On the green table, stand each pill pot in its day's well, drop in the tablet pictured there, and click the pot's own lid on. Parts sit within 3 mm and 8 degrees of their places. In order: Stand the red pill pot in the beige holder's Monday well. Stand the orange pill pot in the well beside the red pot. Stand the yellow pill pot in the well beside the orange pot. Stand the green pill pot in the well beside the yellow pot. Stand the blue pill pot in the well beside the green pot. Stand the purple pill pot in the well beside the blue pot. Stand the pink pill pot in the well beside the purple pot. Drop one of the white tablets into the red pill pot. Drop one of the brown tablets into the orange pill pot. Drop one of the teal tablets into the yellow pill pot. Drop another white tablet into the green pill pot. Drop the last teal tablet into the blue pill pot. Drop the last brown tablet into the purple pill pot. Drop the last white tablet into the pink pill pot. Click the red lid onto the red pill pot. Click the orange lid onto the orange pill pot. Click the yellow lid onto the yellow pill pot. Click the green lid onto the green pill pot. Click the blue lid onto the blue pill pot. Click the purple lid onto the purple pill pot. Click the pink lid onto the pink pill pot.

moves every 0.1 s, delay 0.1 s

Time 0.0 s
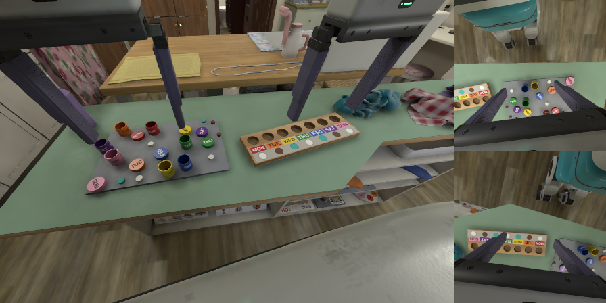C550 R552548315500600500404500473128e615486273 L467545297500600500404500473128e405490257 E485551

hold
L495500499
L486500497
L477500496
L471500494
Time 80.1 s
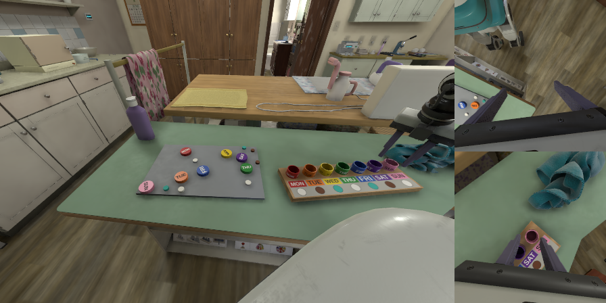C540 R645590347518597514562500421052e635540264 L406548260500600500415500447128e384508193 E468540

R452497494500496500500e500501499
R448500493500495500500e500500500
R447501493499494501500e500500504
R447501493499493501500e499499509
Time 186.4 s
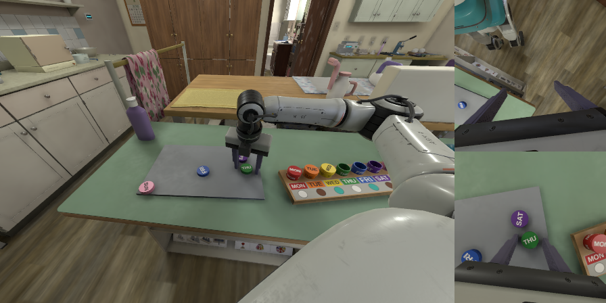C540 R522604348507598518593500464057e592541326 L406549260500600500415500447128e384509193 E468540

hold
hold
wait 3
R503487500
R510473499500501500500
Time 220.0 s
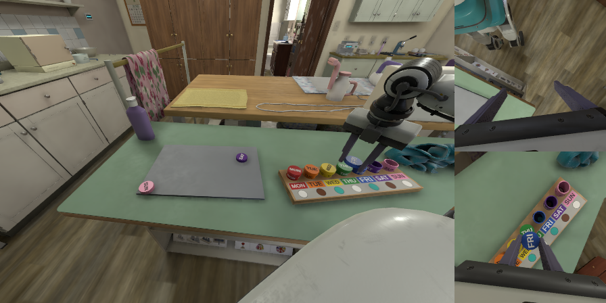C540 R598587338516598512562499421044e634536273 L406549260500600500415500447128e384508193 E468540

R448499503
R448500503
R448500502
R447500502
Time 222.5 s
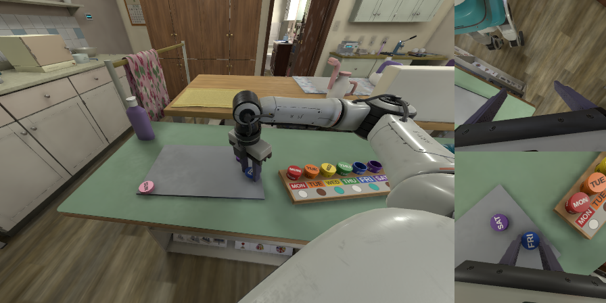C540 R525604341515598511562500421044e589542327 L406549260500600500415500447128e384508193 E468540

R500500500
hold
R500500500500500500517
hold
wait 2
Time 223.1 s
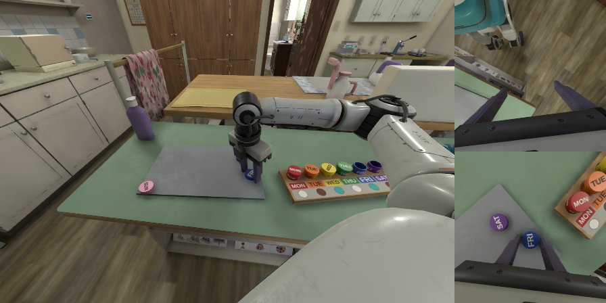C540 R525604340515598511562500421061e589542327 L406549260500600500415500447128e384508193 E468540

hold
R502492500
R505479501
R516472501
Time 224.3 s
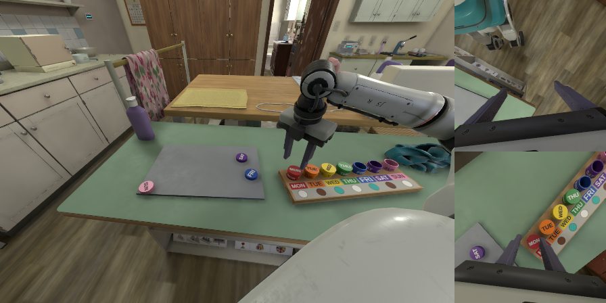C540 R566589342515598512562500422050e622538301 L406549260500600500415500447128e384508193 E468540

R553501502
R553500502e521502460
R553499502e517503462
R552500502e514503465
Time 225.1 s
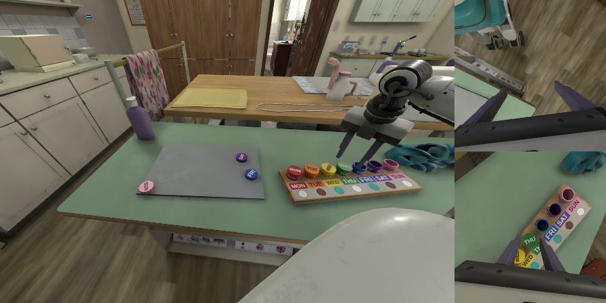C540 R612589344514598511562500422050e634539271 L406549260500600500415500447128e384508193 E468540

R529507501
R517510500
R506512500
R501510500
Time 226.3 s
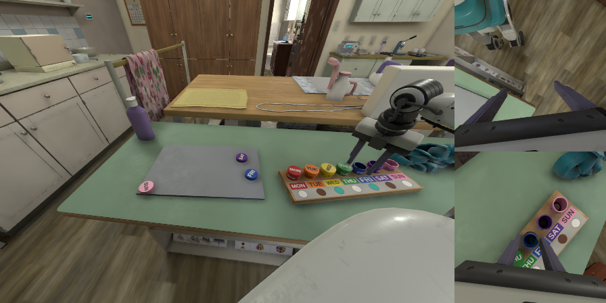C540 R620599344515598511562499421050e635539266 L406549260500600500415500447128e384508193 E468540

R500501500
hold
R500500500500500500486
hold
hold
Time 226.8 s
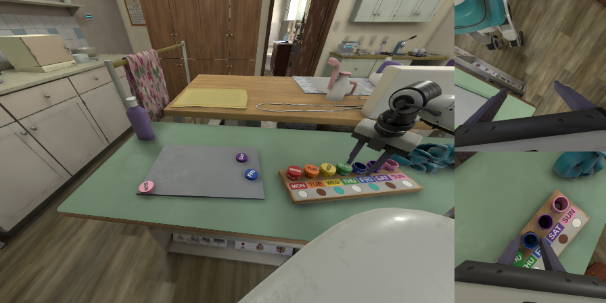C540 R620599344515598511562500421046e635539266 L406549260500600500415500447128e384508193 E468540

hold
hold
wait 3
R500487500
R500475500e500502503
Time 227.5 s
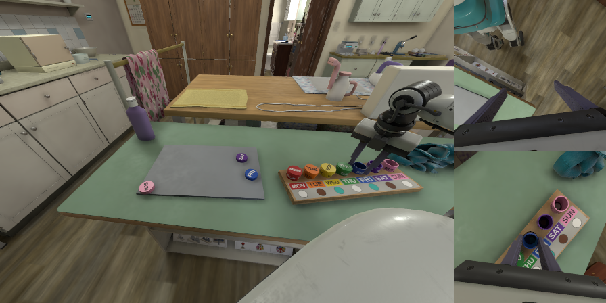C540 R620597344515598512562500422039e635539266 L406549260500600500415500447128e384508193 E468540

R501473500e500502504
R502476501
R502486501494500498500
R501496501487500497500e494487529 Le500500499
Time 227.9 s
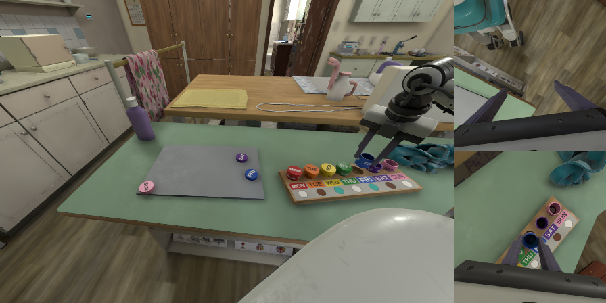C540 R621587345516598508562497422039e634539270 L406549260500600500415500447128e384508193 E468540

R500500501484500497500e491485535
R500501500484500496500
R500500500484500496500e488495533
R500499500485500496500
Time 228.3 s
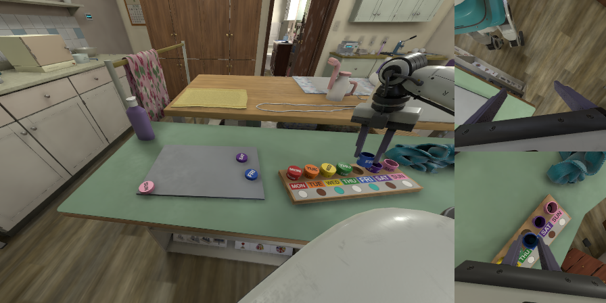C540 R621587345521596484561474425039e630534285 L406549260500600500415500447128e384508193 E468540

R500500499488500497500e489492521
R500500500492500498500e492487513
R501500500494500498500e493488511
R501500500494500499500e493489510
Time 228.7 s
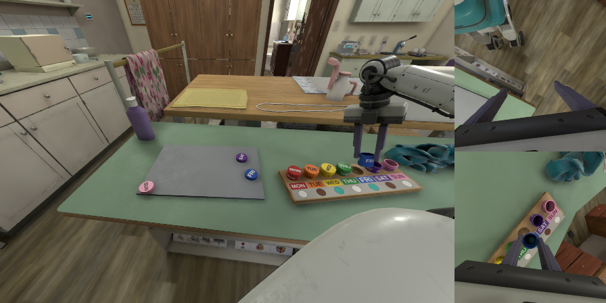C540 R621587345524592470560462430039e626531293 L406549260500600500415500447128e384508193 E468540

R500501500496499499500e494485507
R499501501504499500500
R500499501513500502500e505465474
R500499499516500504500
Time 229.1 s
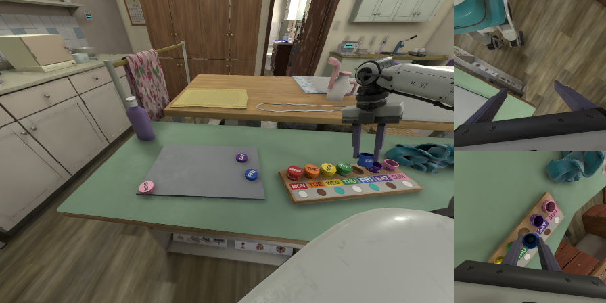C540 R621587345524594476561466428039e626520289 L406549260500600500415500447128e384508193 E468540

R500500498516500504500
R500500500516500504500
R500500500516500504500
R500500500515500504500
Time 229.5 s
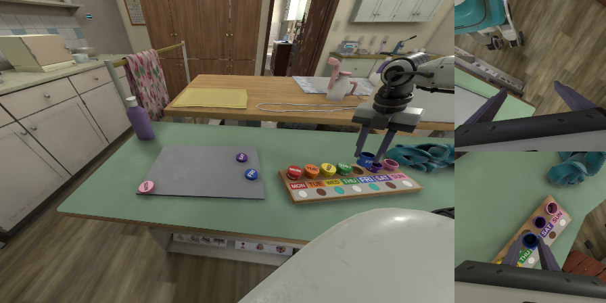C540 R621587345519598499562488423039e628511273 L406549260500600500415500447128e384508193 E468540

R500500500514500503500
R500500500508500502500
hold
hold
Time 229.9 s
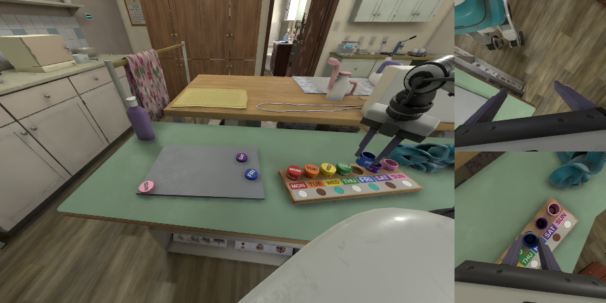C540 R621587345515598512562500422039e629510265 L406549260500600500415500447128e384508193 E468540

hold
R500508500
R500516500
R500517500
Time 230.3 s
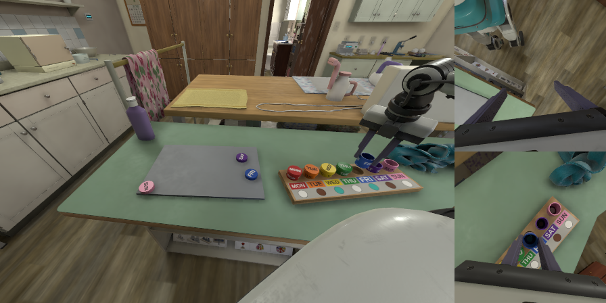C540 R621590345515598512563500422039e629510265 L406549260500600500415500447128e384508193 E468540

R500512500
R500506499
R500502500
hold
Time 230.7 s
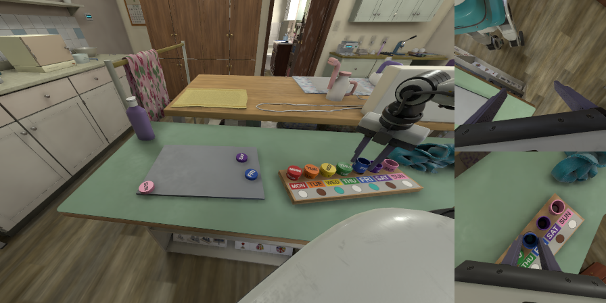C540 R621594345515598512563500422039e630510266 L406549260500600500415500447128e384508193 E468540

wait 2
R500501500
R500503500
R500505500
R500505500
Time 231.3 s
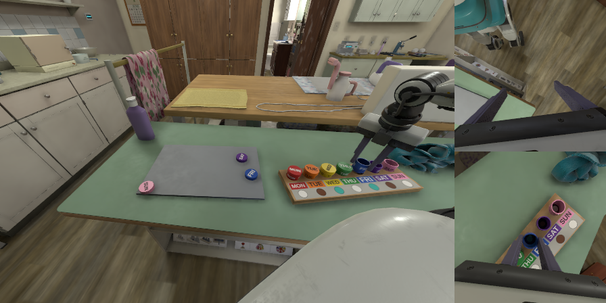C540 R621595345515598512563500422039e630511266 L406549260500600500415500447128e384508193 E468540

R500505499
R500506500
R500506500
R500506500
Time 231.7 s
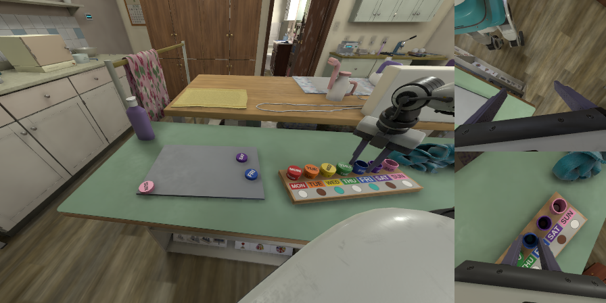C540 R621598345515598512562500422039e630511267 L406549260500600500415500447128e384508193 E468540

R500505500500500500513
R500503500
hold
hold
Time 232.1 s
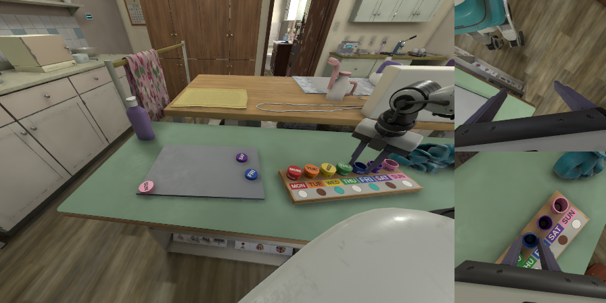C540 R621599345515598512562500422039e630511267 L406549260500600500415500447128e384508193 E468540

hold
hold
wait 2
R500487500
R499476500
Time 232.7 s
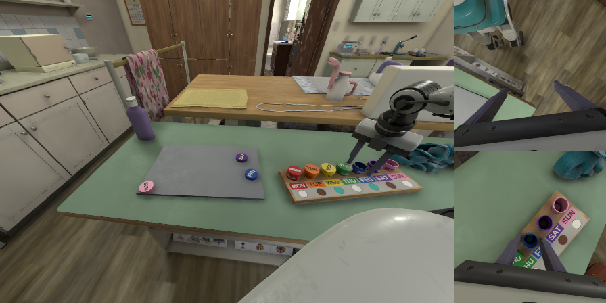C540 R621597345515598512563500422052e629511267 L406549260500600500415500447128e384508193 E468540

R493476499
R485483499500499500513e500499499
R469491499500497500500e501503505
R455497499500495500500
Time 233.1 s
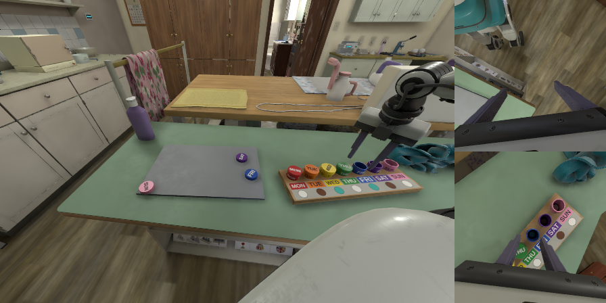C540 R613589344515598513564500423052e629510267 L406549260500600500415500447128e384508193 E468540

R448500498500493500500
R446501498500492500500
R445500498500491501500
R444500498500490501500
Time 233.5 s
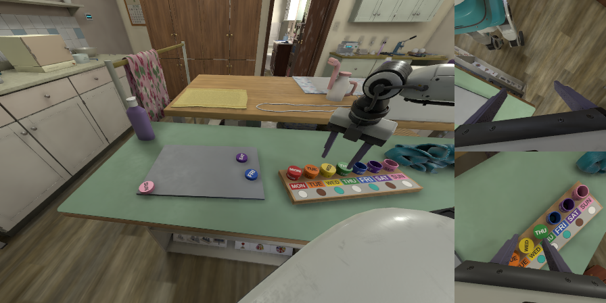C540 R590589343514598515573500431065e629513276 L406549260500600500415500447128e384508193 E468540

R444500498499489501500
R445501498499489501500e491541546
R448501499500489500500e485555550
R450501499500490500500e476568552
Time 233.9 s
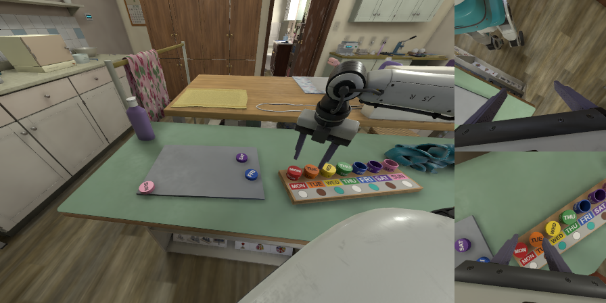C540 R566589342511598516583500445065e624531296 L406549260500600500415500447128e384508193 E468540

R449501498500491501500e462566551
R446501498500490501500e452547547
R444502498500490500500e452523541
R445506498500492500500e454508534
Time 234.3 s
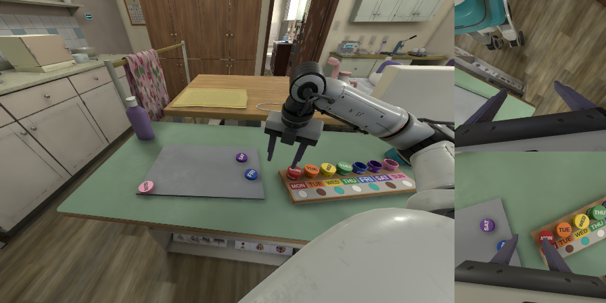C540 R543589341508598517590500457065e605552317 L406549260500600500415500447128e384508193 E468540

R453511498500494500500e463501525
R462515498500496500500e473497517
R476516499500498501500e487497508
R488515500e497496502
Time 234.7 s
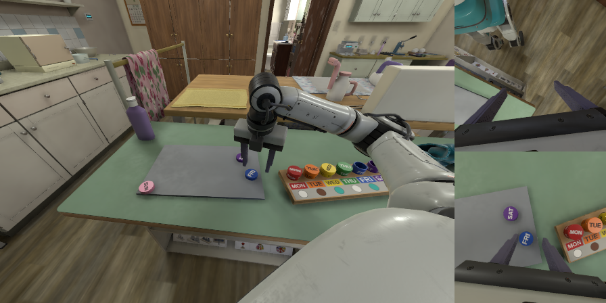C540 R526595341508598518593499463065e592551325 L406549260500600500415500447128e384508193 E468540

R496510500e501495500
R499504500
hold
hold
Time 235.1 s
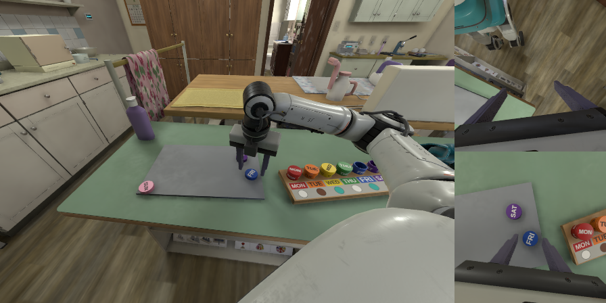C540 R525598341507598518593500463065e593550325 L406549260500600500415500447128e384508193 E468540

R501507500e504499498
R501514500e504496498
R501514500
R501510500
